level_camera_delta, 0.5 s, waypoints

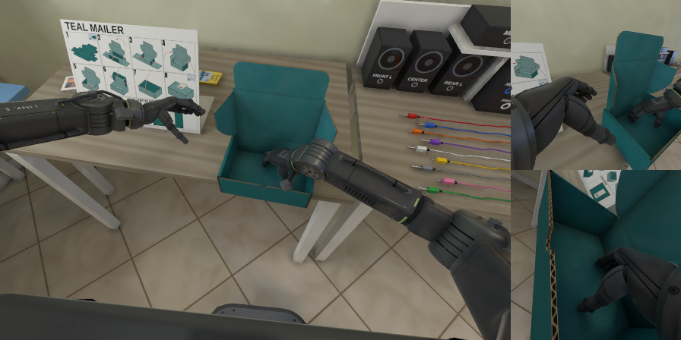R 59 581 383, -4 100 3, -61 -5 79, 76, tips 11 -2 105, 18 84 105, 4 90 106, -10 84 102, -23 83 88. L -155 425 424, 73 67 -15, -36 19 -92, 77, tips 12 5 104, 18 -85 105, 3 -84 105, -11 -84 102, -23 -84 88. Base. Head 5 55. Camera 1398, 0 83 56, 100 0 0

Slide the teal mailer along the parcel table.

R495486504517540508501t502497500i500500500m500494499r500500500l500500500 L513424514530526494501t500500500i499500499m500500500r500500500l500499500 B500500500
